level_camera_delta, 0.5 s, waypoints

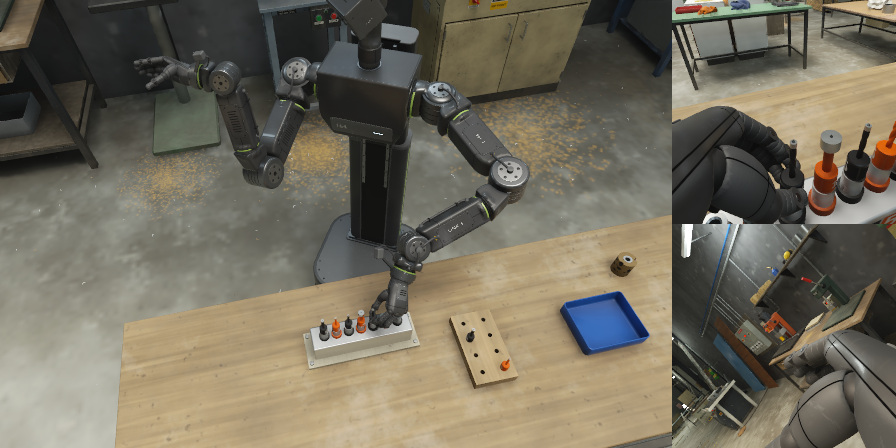R -505 690 1022, -87 -1 -49, -49 -5 87, 81, tips 13 -10 103, 18 89 104, 3 90 105, -11 90 102, -24 88 86. L 57 1080 547, -60 79 -12, -18 1 98, 12, tips 13 -28 104, 20 -52 105, 5 -52 105, -9 -36 47, -18 -35 42. Base. Camera 1209, -3 79 61, 100 4 0

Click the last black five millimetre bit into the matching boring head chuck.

R500500499500500500500 L498516500501500500489t502475489i498512496m499512495r500500500l500500500 B500500500
